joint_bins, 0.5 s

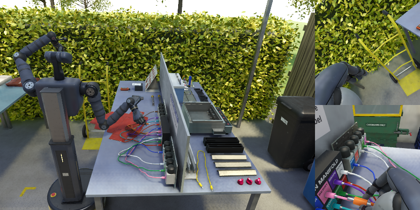R joints -1 9 84 127 -42 -101 92, -17 -650 184, -4 -62 -78, -100 7 0, 2, tips 14 35 124, 16 58 126, 7 45 62, -10 43 56, -22 42 51. L joints 129 33 -82 85 91 -99 52, 533 143 587, 0 0 -100, -100 0 0, 96, tips 15 12 123, 21 -106 124, 4 -106 125, -13 -107 122, -28 -104 102. Torso joints 761. Base. Camera -1456 -629 1081, 89 -7 -45, -6 -100 4

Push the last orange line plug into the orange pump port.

128 128 126 128 126 128 129 0 127 128 127 128 128 128 128 128 128 128 128 128 128 128 128 127 127 127 126 127 129 127 255 128 128 128 128 128 128 128 128 128 128 128 128 128 128 128 128 19 128 128
